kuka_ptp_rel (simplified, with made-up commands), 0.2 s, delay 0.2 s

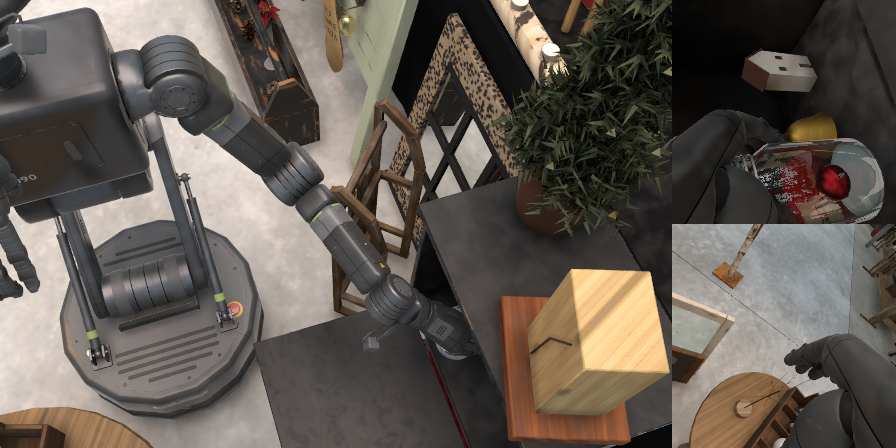R joints 153 9 -88 78 -70 100 -109, 368 41 1315, 0 0 -100, 100 0 0, 96, tips 15 -12 123, 21 106 124, 4 106 125, -13 107 122, -28 104 102. L joints 11 28 11 73 -18 -56 11, 416 624 633, -27 55 -79, -90 -44 0, 73, tips 15 -3 126, 21 -93 126, 4 -91 125, -12 -89 122, -28 -90 109. Torso joints 242. Camera 773 258 1938, -45 14 -88, 31 95 -1

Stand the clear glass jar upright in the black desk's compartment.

L: PTP_REL {A1 0.93, A2 -0.36, A3 -0.38, A4 -3.09, A5 -0.97, A6 1.85, A7 1.14}
L: GRIP(58.8)
